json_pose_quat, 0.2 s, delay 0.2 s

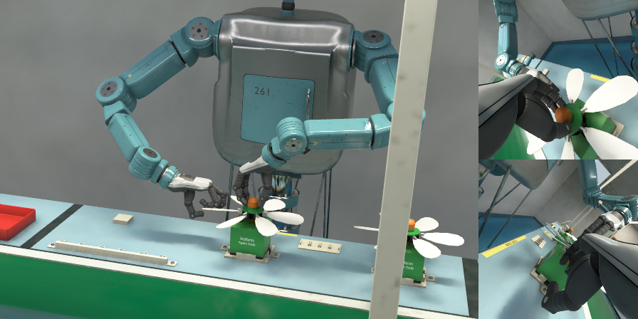R 343 -119 78, -2 44 -90, -4 90 44, 22, tips 16 21 107, 17 73 107, 7 43 74. L 373 -1 144, 1 1 -100, 32 95 1, 27, tips 15 -27 124, 24 -69 125, 7 -68 125. Base. Camera 2046 339 810, -93 -21 -31, -24 97 5
{"right": {"position": [0.343, -0.119, 0.078], "rotation": [0.003, 0.023, -0.974, -0.227], "gripper": 0.022, "thumb": [0.016, 0.021, 0.107], "index": [0.017, 0.073, 0.107], "middle": [0.007, 0.043, 0.074]}, "left": {"position": [0.373, -0.001, 0.144], "rotation": [0.004, 0.164, 0.986, 0.006], "gripper": 0.027, "thumb": [0.015, -0.027, 0.124], "index": [0.024, -0.069, 0.125], "middle": [0.007, -0.068, 0.125]}, "base": [0.000, 0.000, 0.000]}

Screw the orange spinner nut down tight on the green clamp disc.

{"right": {"index": [0.016, 0.073, 0.107]}, "left": {"position": [0.371, -0.003, 0.144], "rotation": [0.002, -0.234, 0.972, 0.003], "gripper": 0.028, "thumb": [0.015, -0.026, 0.124], "middle": [0.007, -0.069, 0.125]}}
